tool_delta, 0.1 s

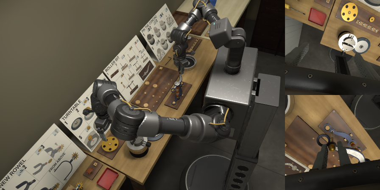R 117 1237 1271, 0 100 0, 48 0 -88, 24. L -282 1031 700, 0 100 0, 36 0 93, 110. Base. Camera 2261, -9 75 66, 99 12 0

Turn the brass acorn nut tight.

R500500499500500439506 L500500499 B500500500
